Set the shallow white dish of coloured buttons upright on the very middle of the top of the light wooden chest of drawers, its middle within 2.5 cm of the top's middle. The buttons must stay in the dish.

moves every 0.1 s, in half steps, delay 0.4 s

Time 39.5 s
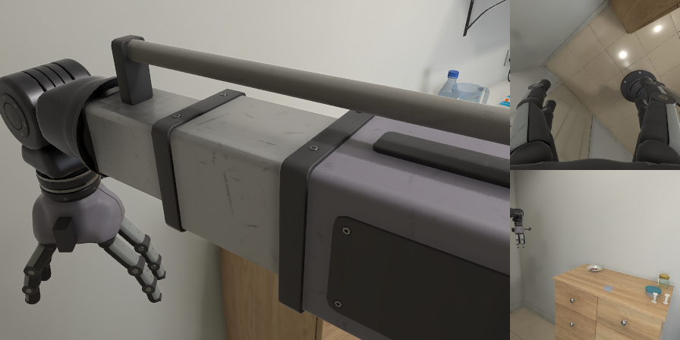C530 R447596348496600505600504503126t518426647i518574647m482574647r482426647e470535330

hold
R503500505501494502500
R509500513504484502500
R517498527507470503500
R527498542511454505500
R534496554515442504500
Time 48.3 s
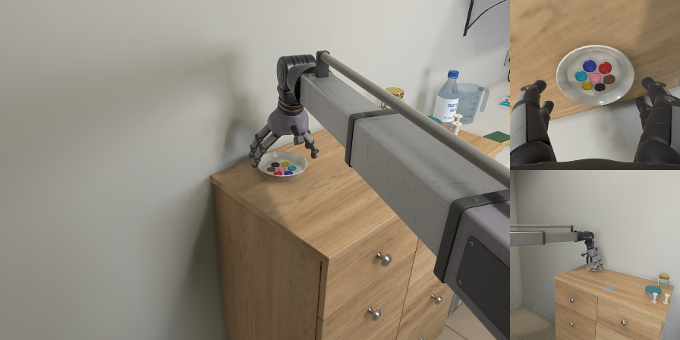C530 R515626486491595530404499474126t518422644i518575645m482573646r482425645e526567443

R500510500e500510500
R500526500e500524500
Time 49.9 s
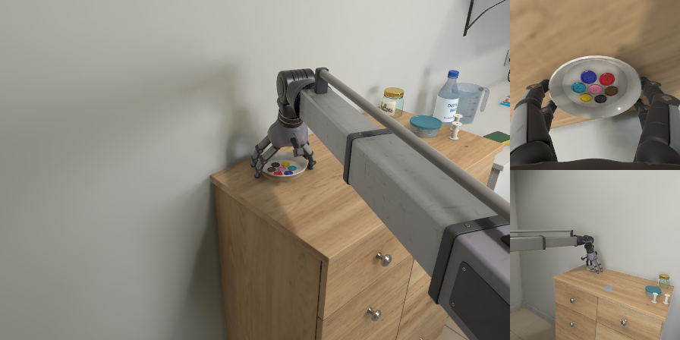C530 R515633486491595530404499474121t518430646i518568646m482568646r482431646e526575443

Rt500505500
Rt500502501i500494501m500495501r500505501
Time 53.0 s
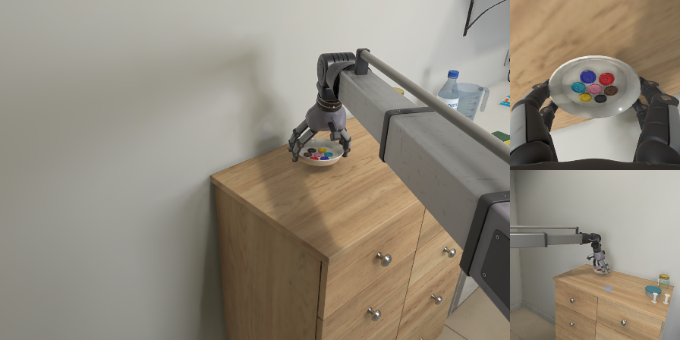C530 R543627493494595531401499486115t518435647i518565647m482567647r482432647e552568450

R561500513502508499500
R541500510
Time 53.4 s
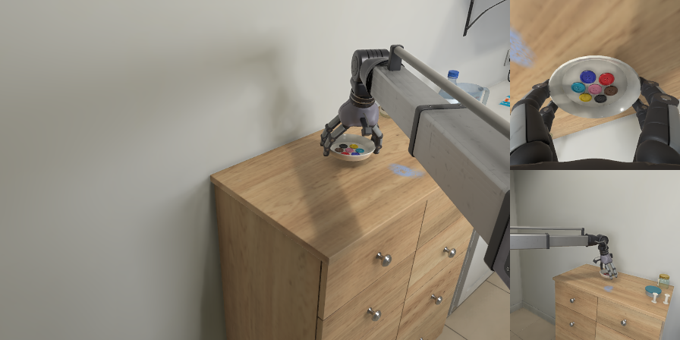C530 R564626498497595530400499495115t518435647i518565647m482567647r482432647e568568455

R502500499
hold
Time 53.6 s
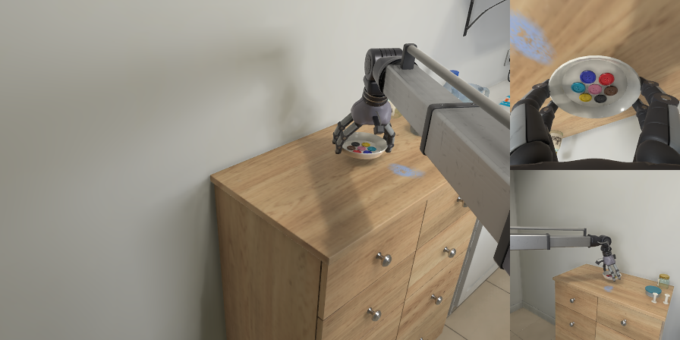C530 R570626499498595531400499497115t518435647i518565647m482567647r482432647e572568455

hold
R499510498e499512498
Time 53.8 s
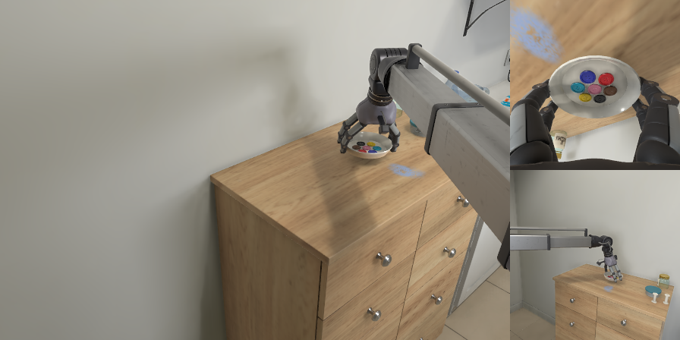C530 R571627500498595531400499498115t518435647i518565647m482567647r482432647e573568456

R499524498e499526498
R500536500e499538498
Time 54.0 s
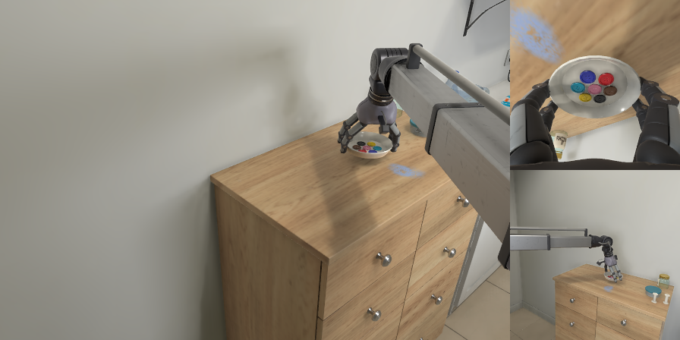C530 R572626500498595531400499498115t518435647i518565647m482567647r482432647e573568456

R500534500e500536500
R500520500e500522500
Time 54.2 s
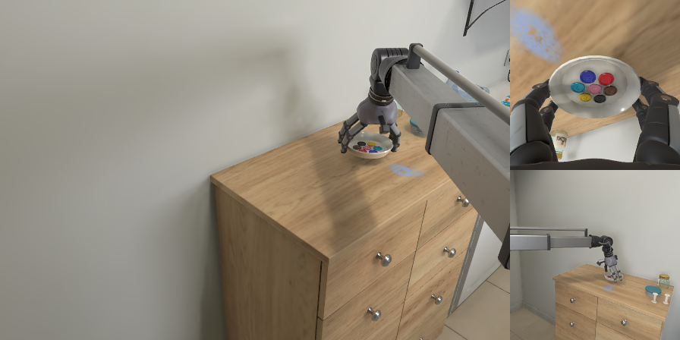C530 R572627500498595531400499498115t518435647i518565647m482567647r482432647e573569456

hold
Ri500485503m500485503
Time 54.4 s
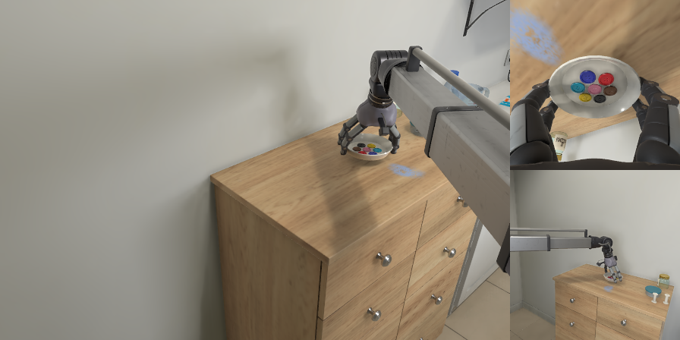C530 R572630500498595531400499498115t518435647i518565647m482567647r482432647e573572456

hold
hold
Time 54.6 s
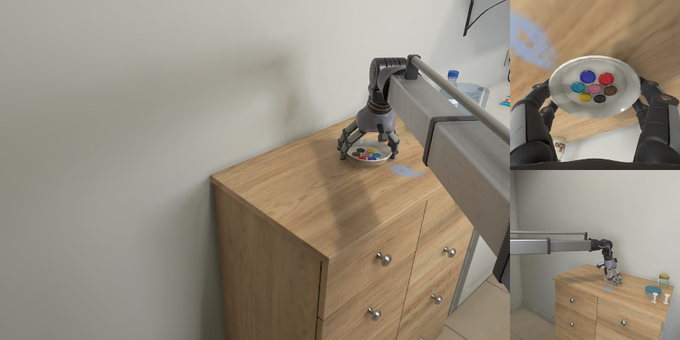C530 R572633500498595531400499498115t518435647i518565647m482567647r482432647e573575456

Rt500506501i500490502m500490502r500510502
Rt500501501i500498501m500498501r500502501
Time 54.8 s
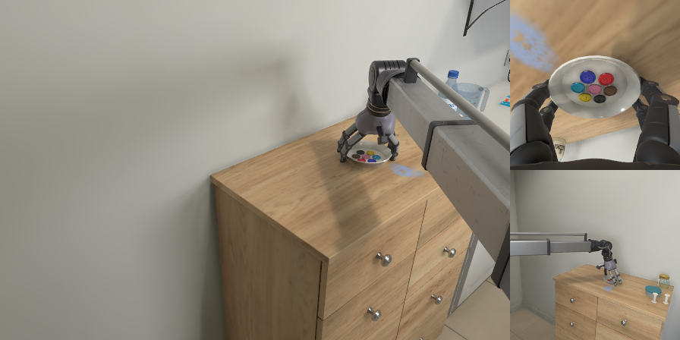C530 R572633500499595531400500498116t518434647i518566647m482567647r482431647e572575456

Rt500499500i500501500m500501500r500499500
R500500500t500499500i500501500m500502500r500499500
Rt500499500i500502500m500502500r500499500
Rt500498500i500502500m500502500r500498500
Rt500494500i500507500m500506499r500493499
Rt500488496i500512496m500512495r500488495
R499500496503500500500t500486494i500513494m500512494r500489494
R500498490506500501500r500493496
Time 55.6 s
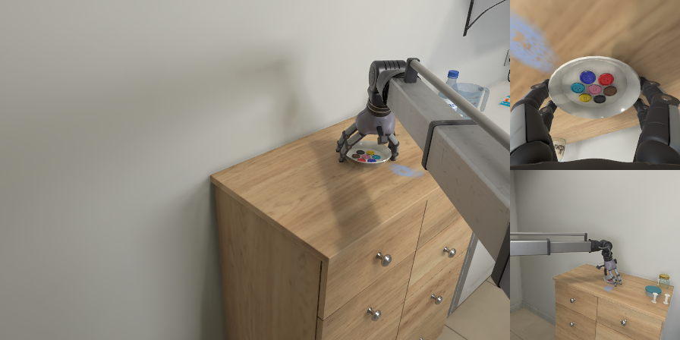C530 R571633500499595531400499498123t518431647i518569647m482571647r482428647e573575456

R501494474507500500500
R502490462512500499500t500499499r500499499
R500490441514500500500
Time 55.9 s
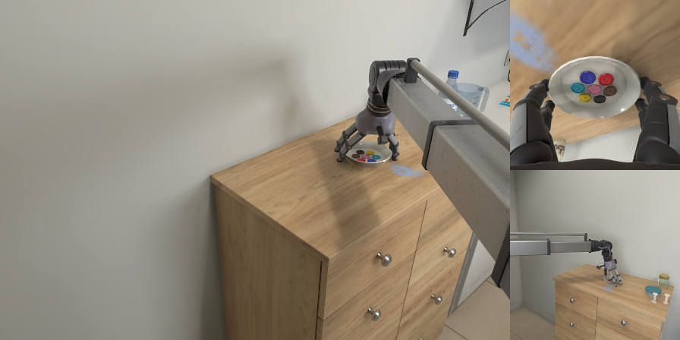C530 R571633500498595531400499498126t518423645i518577645m482577645r482421644e573575455

R501490426514500500500
R502490413513500501500
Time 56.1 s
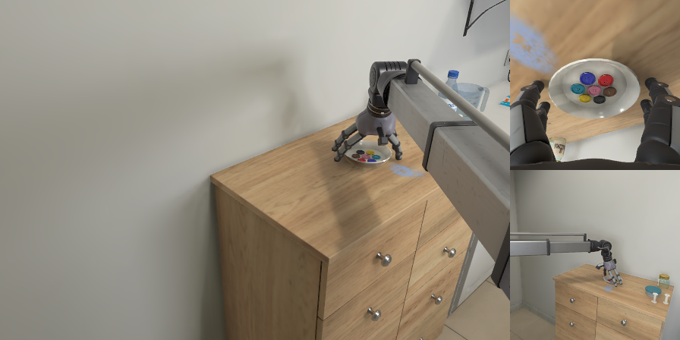C530 R571633498498594533400499498126t518417641i518582642m482583641r482417642e573575452

R502490413510500500500
R502492420508500501500
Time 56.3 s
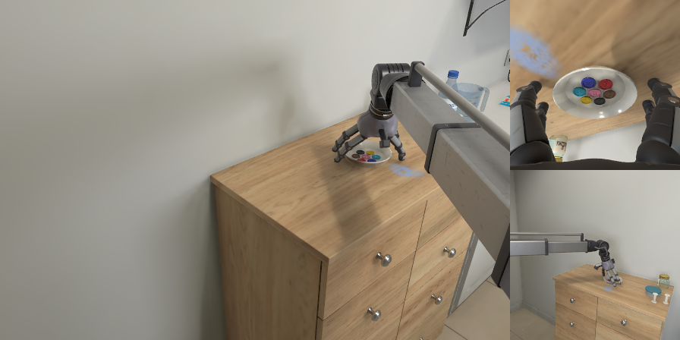C530 R572632494499593537400499498126t518416641i518584641m482584641r482417641e573575444

R501494433
R503496449503500500500
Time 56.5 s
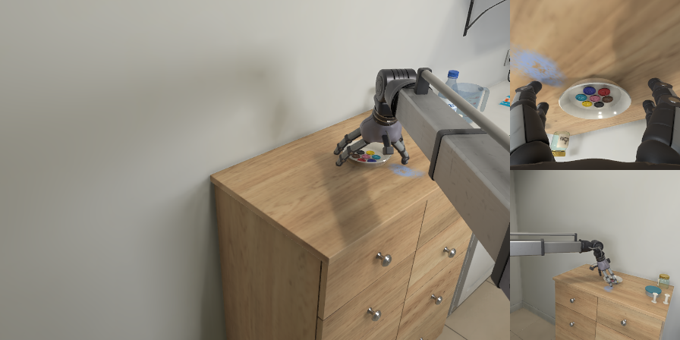C530 R572631484498590543400499498126t518416641i518584641m482584641r482417641e573575432

R501498467
R501500484
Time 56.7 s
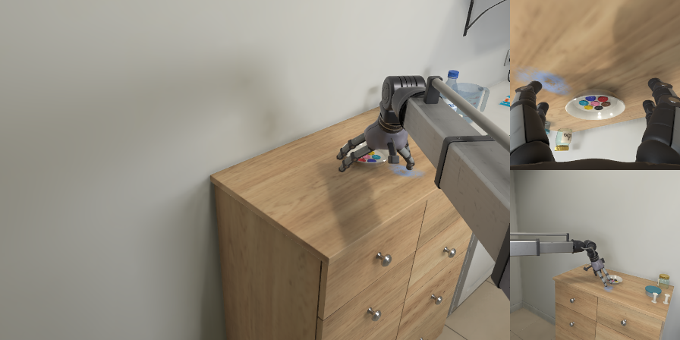C530 R572630477498589545400499498126t518416641i518584641m482584641r482417641e573575422

R499502496
hold
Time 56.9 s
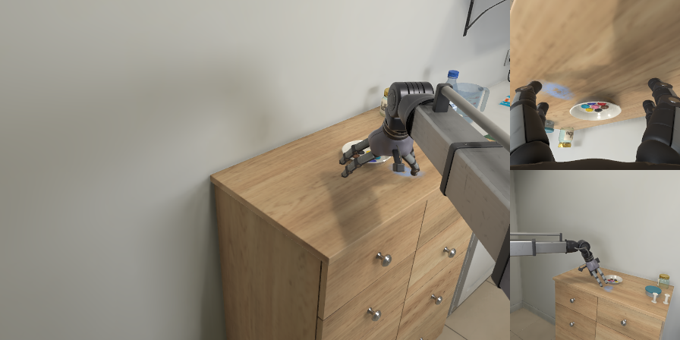C530 R572629470498588547400499498126t518416641i518584641m482584641r482417641e574575416

hold
hold
